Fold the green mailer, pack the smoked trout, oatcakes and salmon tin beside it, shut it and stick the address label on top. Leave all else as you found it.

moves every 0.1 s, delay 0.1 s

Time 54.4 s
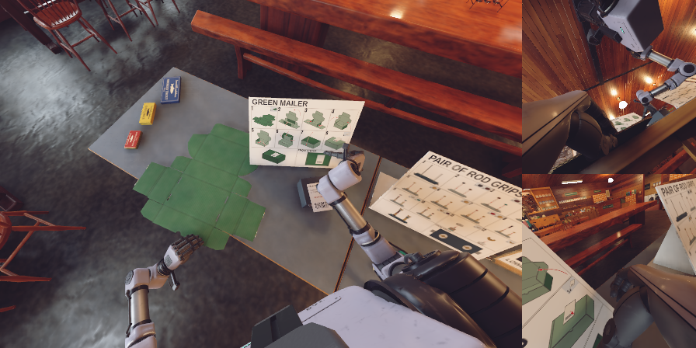C568 R590660337486569571599513507084t517469614i523567597m505569603r487564597l455623584e603645230 L443686249573529562477596482000t514461623i521449626m505448626r489449622l472452610e433644168 E475568

R515499516510489508500
R511500518507491507500
R509503519504495504500
R505506519
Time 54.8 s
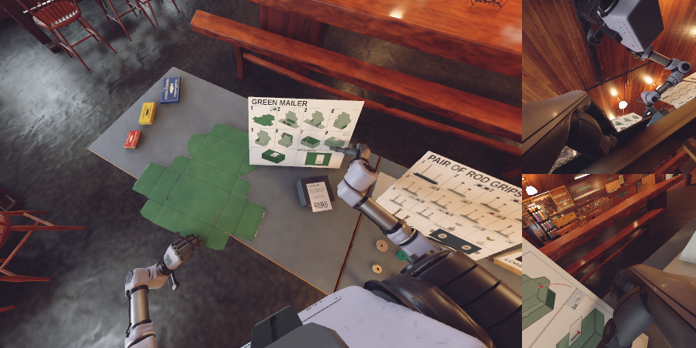C569 R594660344469558575595521523084t517469614i523567597m505569603r487564597l456622585e626630232 L443686249573529562478596482000t514461623i521449626m505448626r489449622l472452610e432644168 E475568

R500511518
R498510513
R499505506
hold
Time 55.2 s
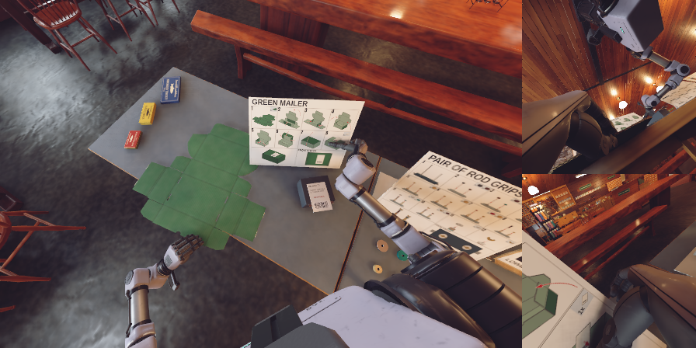C568 R595663351468557576595522524084t517468614i523567597m505569603r487564597l456622586e623632236 L443686249573529562477596482000t514461623i521449626m505448626r489449622l472452610e433644168 E475568

hold
Rt499501501
R500501501500498501500t500502501
R499502503500495502500
R497502504500495502500
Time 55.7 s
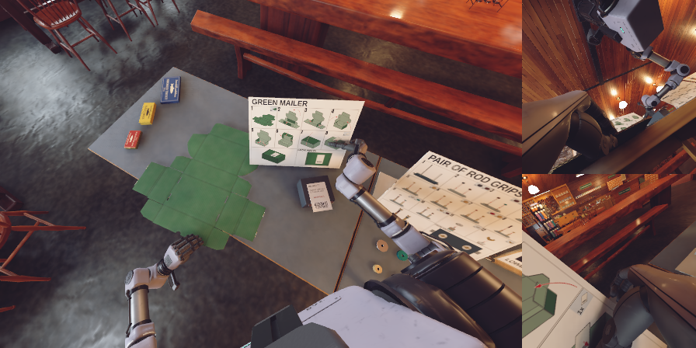C569 R595663351466557575594523525084t518469614i523567597m505569603r487564597l456622586e623632236 L443686249573529562477596482000t514461623i521449626m505448626r489449622l472452610e433644168 E475568

R491501502
R487500501t500503502
R486500501500500500500t500504503
R487500501t500505503 Lt508462477m500510495
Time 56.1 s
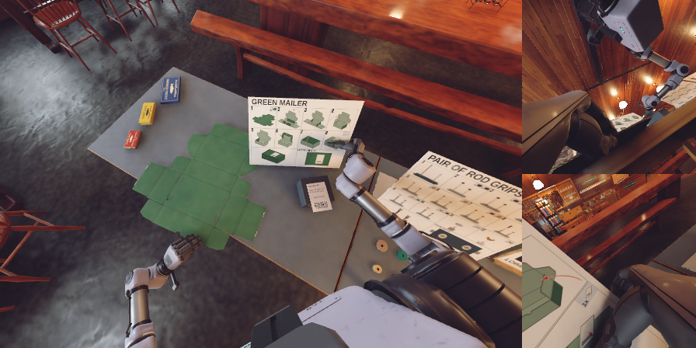C568 R591664352462556574592524529083t518469614i523567597m505569603r487564597l456622586e622633236 L443686249573529562478596482000t514461623i521449626m505448626r489449622l472452610e433644168 E475568

R487500501t500505503
R489500501t499500500
R494500501t499495497
Rt499492495
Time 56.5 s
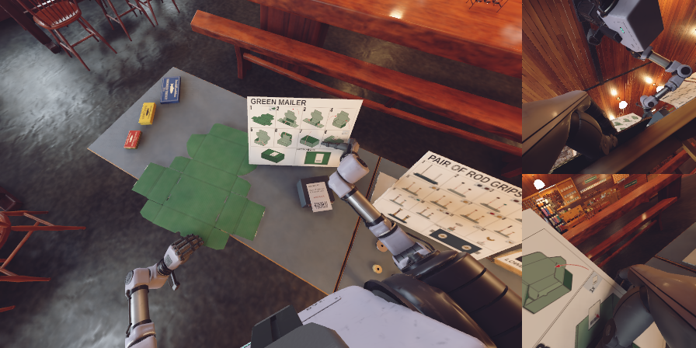C568 R586664352461556573592525530079t517474617i523567597m505569603r487564597l456622586e615638236 L443686249573529562478596482000t515461623i521449626m505448626r489449622l472452610e433644168 E475568

R500500500t499493494
Rt500496497
R500500499500501500500t500499499 L501500499
R500500499500504500500t500502502 L503500497499499500500
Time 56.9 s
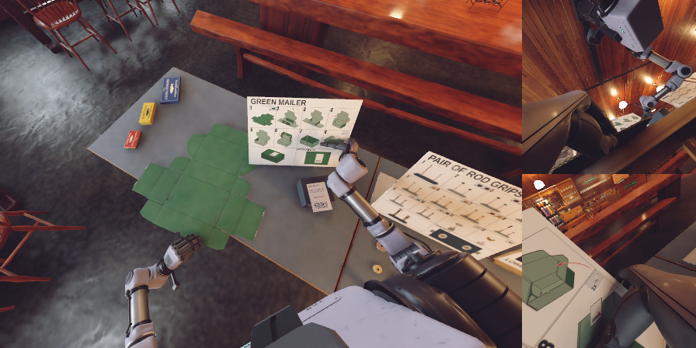C568 R585664352462556574592524529086t517466612i523567597m505569603r487564597l456622586e614639236 L443686249573529562477596482000t515461623i521449626m505448626r489449622l472452610e433644168 E475568

R501500498500506500500 L505501496
R501500497500506500500 L506501495500498500500
R501500498500506500500 L507501496
R501500498500506500500 L507501496499499500500
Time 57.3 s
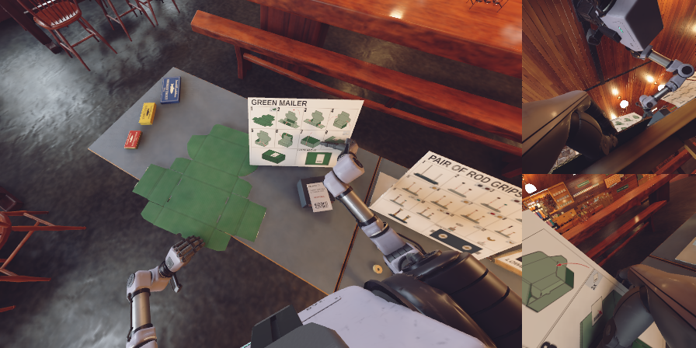C568 R586664352468556576594525522084t516469614i523567597m505569603r487565598l456622586e610641235 L445686248572528564478596482000t515461623i521449626m505448626r489449622l472452610e434644165 E475568

R500501498499506500500t501501501 L507500497499498501500
R500501498499506500500 L507500496
R501501497499506500500t502502502 L506501497500499500500
Rt503503502
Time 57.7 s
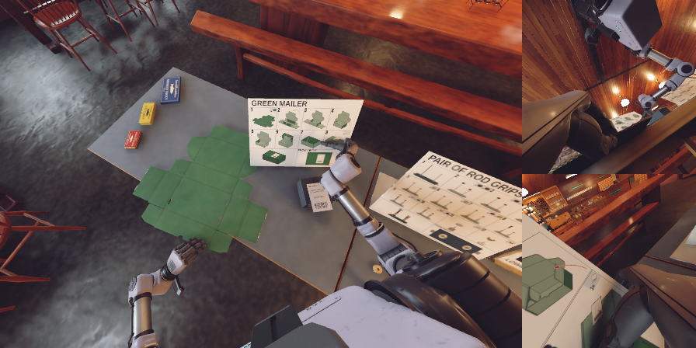C568 R586663352472555578595525517085t514468613i523567597m505569603r487568600l456622586e607643236 L447686246570529565478596481000t515461623i521449626m505448626r489449622l472452610e435643161 E475568

Rt503504503 L504501500
hold
hold
hold
R501502499499506499500 L506501498499499500500
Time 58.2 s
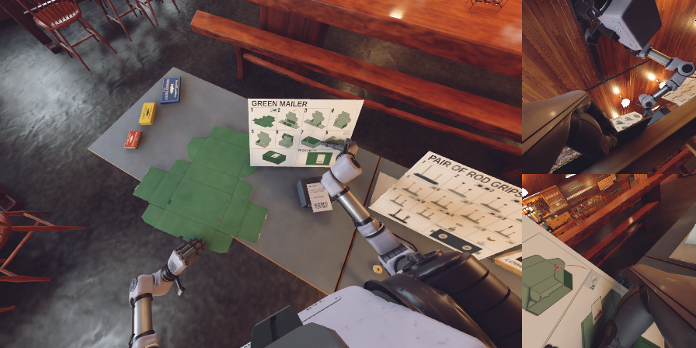C568 R586663351471555578595526517084t514469614i523567597m505569603r487568601l456622586e607643235 L447686246570529566478596481000t515461623i521449626m505449626r489450622l472452610e436643161 E475568

R501502498 L509501496
R501502497498507499500 L511501495499498500500
L511501496500498500500t507461476i498523488m500508496r500502499
R500502497498508499500 L512501496500498500500
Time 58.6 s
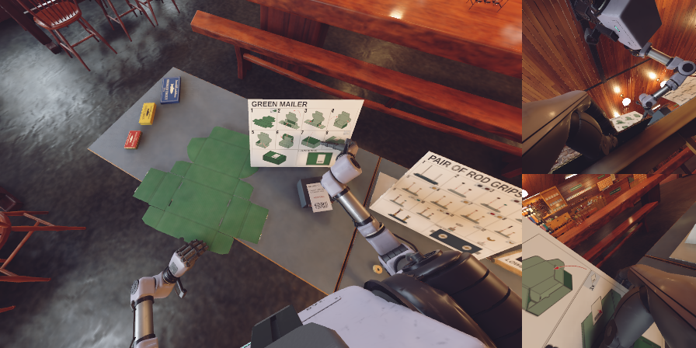C568 R586663352471554579595526517084t513469614i523567598m505569603r487569601l456622586e607643235 L448686245568529567479596480000t514462623i521449625m505449625r489450622l472452610e437643158 E475568

R500503497498509498500 L513501497500498500500
Rt504500500 L513501497499498500500t507464479m500512493r500505498
R500503496498510499500 L513501498499498500500
Rt504501501 L511501500
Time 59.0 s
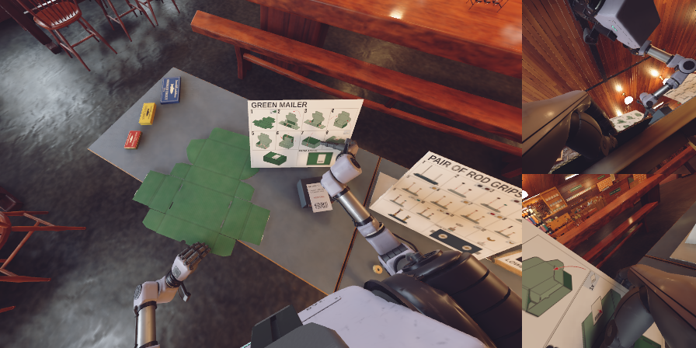C568 R586663352471554579595526517085t512469613i523568598m505569603r487571601l456622586e607643235 L451686242566529570479596480000t513462623i521450625m505449625r489450621l472452610e439642154 E475568

Rt504504503
Rt504505504 L507501503
R499503497t504506505
hold
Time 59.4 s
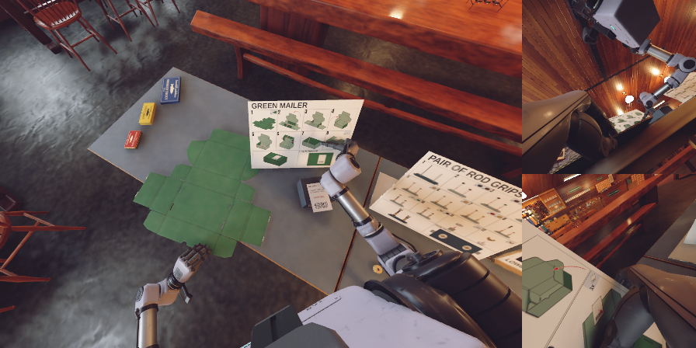C568 R587663352473554580596525515087t512466611i523568598m505569603r487571601l456622586e607643235 L452686242565529570480596479000t513464624i521452625m505451624r489452621l472452610e439642153 E475568

R499503497497509499500 L509501502500500500500
L511501500500499500500
L512501499
Rt504504503 L512502499500499500500
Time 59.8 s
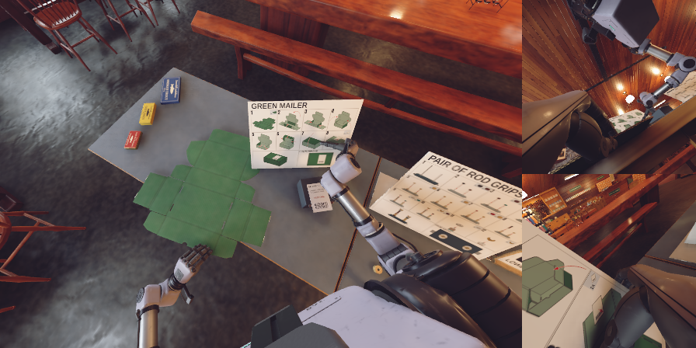C568 R586663352472554579595526517086t512467612i523568598m505569603r487572601l456622586e607643235 L453686241564529571480596479000t513464624i520452624m505451623r489452621l472452610e440642152 E475568

Rt504506504 L512502500
Rt504508505 L513501500500499500500
R501504495497512498500t504508505 L513501500499498500500
R502504495497513498500t504508505 L514501499
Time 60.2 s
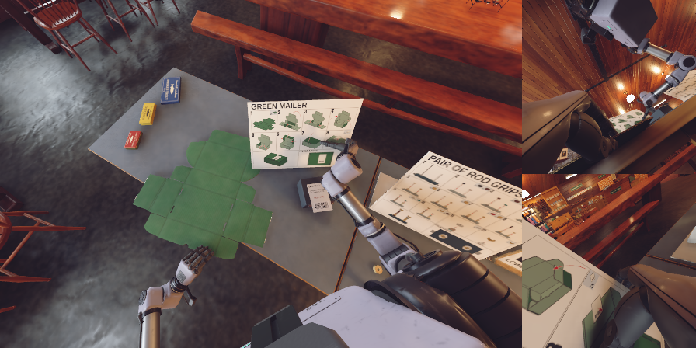C568 R586663352470553579595526518085t513469614i523569599m505569603r486575602l456622586e608642235 L455686240562529573480596479000t512464624i520453624m505452623r489452620l472452610e442641150 E475568

L514501499500499499500
L513502500500499499500
L511502502
hold
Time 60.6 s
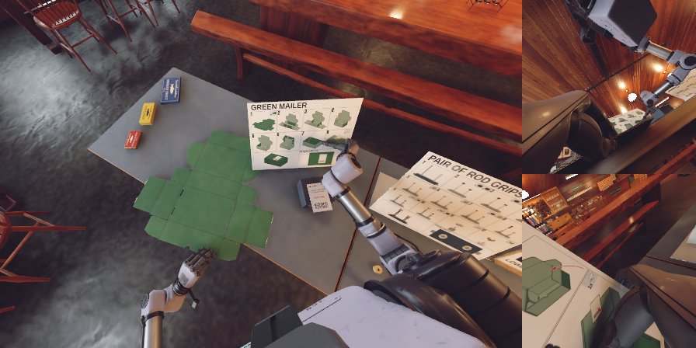C568 R586663352471553579595526518086t514468613i523569599m505569603r486576602l456622586e608642235 L457686239561529574481596478000t512465624i520454624m505452623r489453620l472452610e443641147 E475568

L509501503500500500500
hold
hold
R500505496497510498500 L503502507500503500500
R500505496497507498500 L496502510500505500500
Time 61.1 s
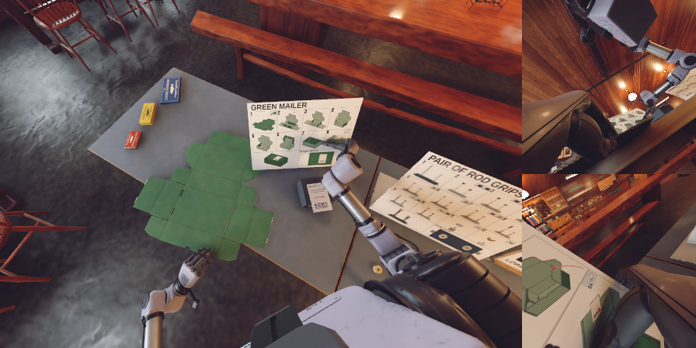C568 R586663352471553579595526518086t514468613i523569599m505569603r486576602l456622586e608642235 L457686239560529574481596478000t512465624i520454624m505452623r489453620l472452610e443641147 E475568

R499504498497505498500t502501501 L491501513499505500500
R499502501498504498500 L489500515499505500500
R499501502498502499500 L489501515500505500500
R499500501499500499500 L488501513500505500500
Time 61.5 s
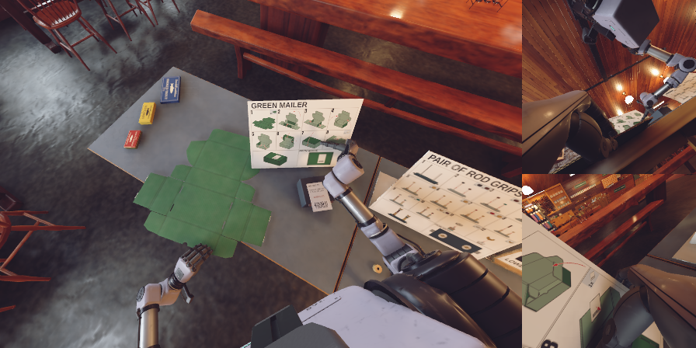C569 R586664351468555577594525521085t518468614i523567598m505569603r487571600l456622586e610641235 L453686242566529569480596479000t513465624i520453624m505452623r489453620l472452610e440642153 E475568

R500500501499498499500t499502501 L487501513500505500500
R500500502499497499500 L487501511500504501500
R500499502499498499500 L492500508499503501500
R500500500t500501500 L497500503
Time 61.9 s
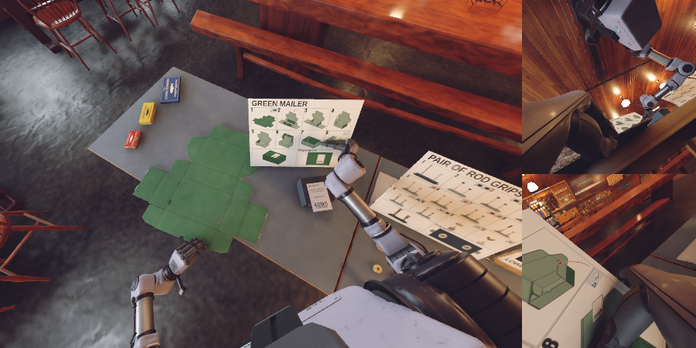C568 R586664352464555575593525526084t517469614i523567597m505569603r487564598l456622586e612640235 L447686247571528565479596482000t513464624i520452624m505451624r489452620l472452610e436644162 E475568

Rt500501501
Rt500502502
L500501499
R500500499500501500500 L504501497500498501500t506461479i498521489r500503499
